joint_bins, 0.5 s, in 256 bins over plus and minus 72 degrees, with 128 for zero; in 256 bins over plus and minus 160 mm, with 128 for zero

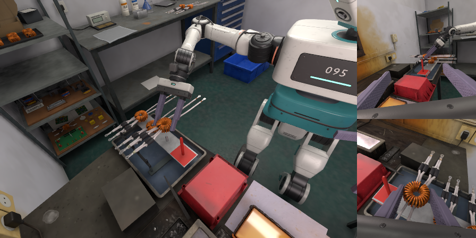R joints 73 103 -71 127 -102 42 21, 476 -410 153, 74 13 -66, 17 -99 0, 60. L joints 11 27 9 135 -83 71 -29, 388 82 251, 32 -95 -7, -95 -32 1, 128. Torso joints 202. Camera 759 -81 616, -52 -47 -71, -60 80 -9

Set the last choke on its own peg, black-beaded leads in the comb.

121 128 119 126 117 115 132 100 128 128 128 128 128 128 128 255 128
